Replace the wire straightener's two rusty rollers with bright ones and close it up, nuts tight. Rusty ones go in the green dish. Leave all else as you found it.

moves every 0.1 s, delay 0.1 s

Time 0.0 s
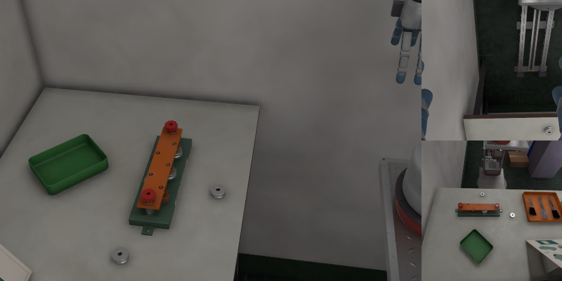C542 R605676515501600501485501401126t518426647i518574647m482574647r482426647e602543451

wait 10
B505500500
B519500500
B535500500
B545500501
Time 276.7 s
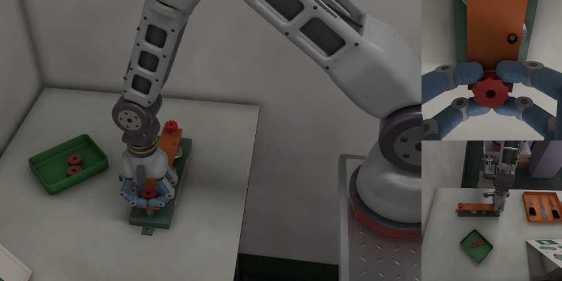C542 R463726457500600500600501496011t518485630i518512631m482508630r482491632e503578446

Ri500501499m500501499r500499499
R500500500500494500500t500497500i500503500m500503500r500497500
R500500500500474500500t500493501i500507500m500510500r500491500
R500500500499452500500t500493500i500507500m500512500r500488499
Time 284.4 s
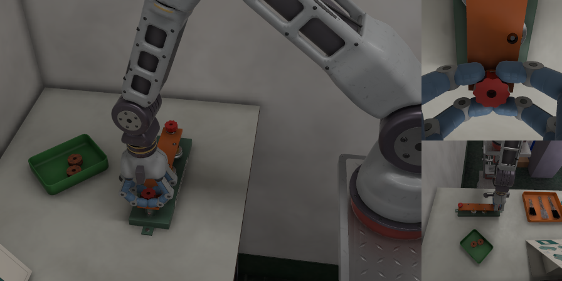C542 R463726457500600500600500495010t518486630i518512630m482507630r482494631e502578446

R500500501499497500500i500501500m500501500r500499500
R500500501500497500500
R500500501500494500500t500499500i500501500m500501500
R500500501500474500500t500498500i500502500m500502500r500498500
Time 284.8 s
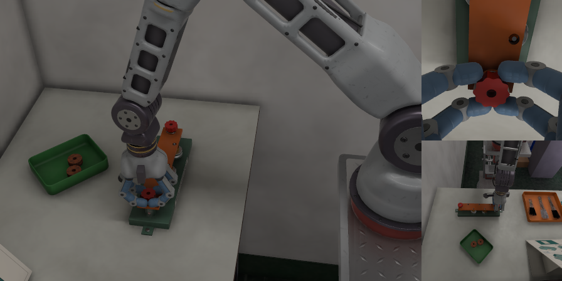C542 R463726457500600500600500500013t518485630i518514630m482509631r482492631e503578446

R500500501500452500500t500493500i500506499m500508499r500493499
R500500501500440500500t500493500i500507500m500512500r500488499
R500501501499437500500t500496501m500513500r500488499
R500500500499437500500t500501500i500501500m500507500r500493499
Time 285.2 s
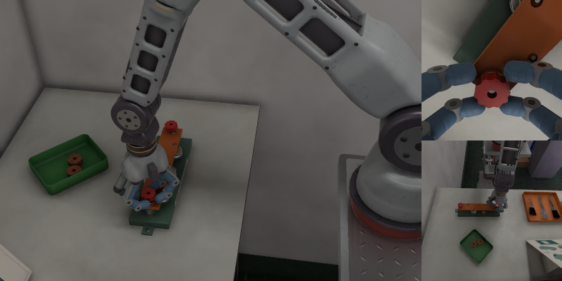C542 R463726457500600500572500569026t518478630i518520630m482519630r482482630e502578446

R500500500500437501500t500503500i500498500m500501500r500499500
R500500499500437501500m500498500
R500500500500437500500m500497500r500502501
R500500500500438500500
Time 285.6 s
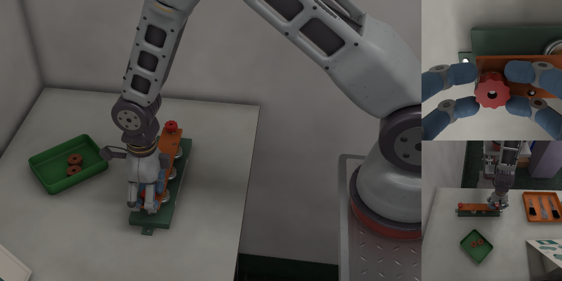C542 R463726457500600500491500600022t518481630i518519630m482520630r482480630e502578446

R500500500499438500500
R500500500499438500500
R500500500500438500500
R500500500500438500500
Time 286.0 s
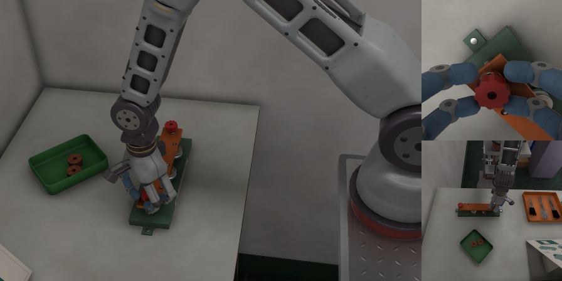C542 R463726457500600500424500565021t518481630i518518630m482518630r482481631e502578446

R500500500500437500500
R500500500499437500500
R500500500499438500500
R500500500499438500500
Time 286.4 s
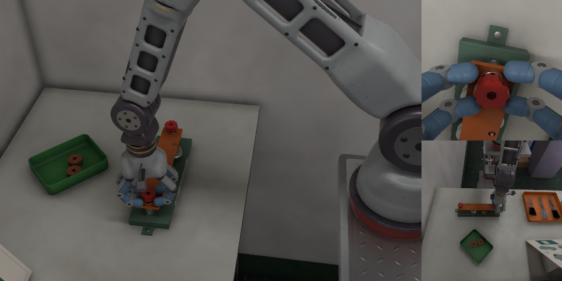C542 R463726457500600500404500471021t518481630i518518630m482518630r482481631e502578446

R500500500500438501500
R500500500500438501500
R500500500500437500500
R500500500500437500500
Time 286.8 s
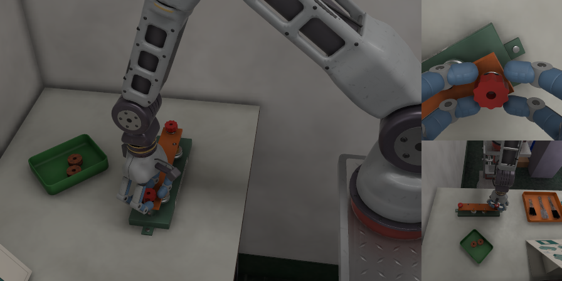C542 R463726457500600500463500407021t518481630i518518630m482518630r482481631e502578446

R500500500500438500500
R500500500499438500500
R500500500499438500500
R500500500500437500500
